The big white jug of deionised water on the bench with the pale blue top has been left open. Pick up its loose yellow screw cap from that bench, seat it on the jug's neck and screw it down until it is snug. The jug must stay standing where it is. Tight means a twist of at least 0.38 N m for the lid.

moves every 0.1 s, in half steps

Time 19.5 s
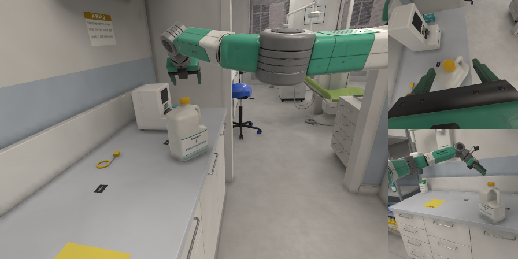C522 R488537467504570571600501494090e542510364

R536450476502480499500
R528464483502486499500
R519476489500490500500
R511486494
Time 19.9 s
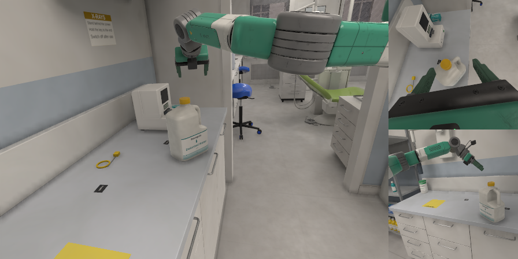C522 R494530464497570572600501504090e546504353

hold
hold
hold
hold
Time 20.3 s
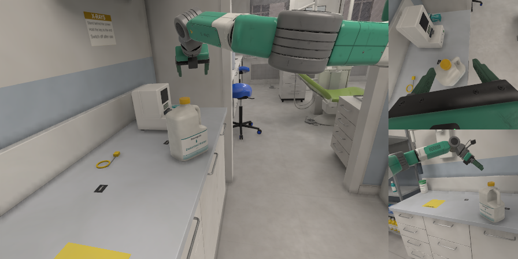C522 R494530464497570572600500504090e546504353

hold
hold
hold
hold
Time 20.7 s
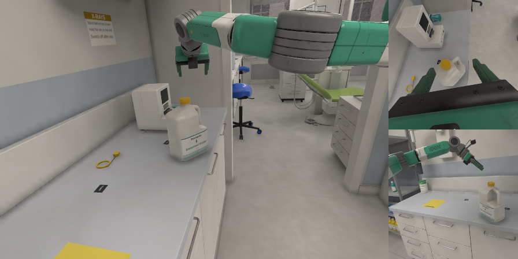C522 R494530464497570572600500504090e546504353

done
